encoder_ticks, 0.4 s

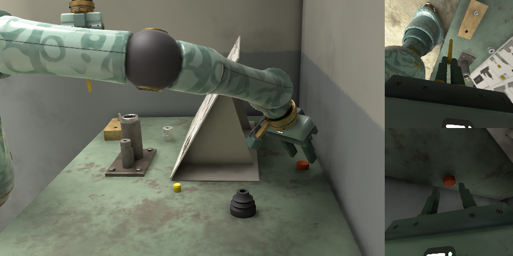R joints 90 47 -105 57 -101 42 0, 692 -427 39, 56 3 -83, -6 100 0, 43. L joints 129 39 -111 109 152 -90 144, 421 126 244, -15 -22 -97, 83 -55 -1, 9. Torso joints 308. Base. Camera -6 -985 400, 55 78 -31, 81 -59 -5
3076,2582,858,2701,898,2524,2050,43,3516,2493,790,3285,3781,1024,3691,9,308,0,0,2048

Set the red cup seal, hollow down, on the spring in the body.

3069,2570,861,2683,905,2521,2042,43,3516,2492,790,3285,3781,1025,3692,0,308,0,0,2048
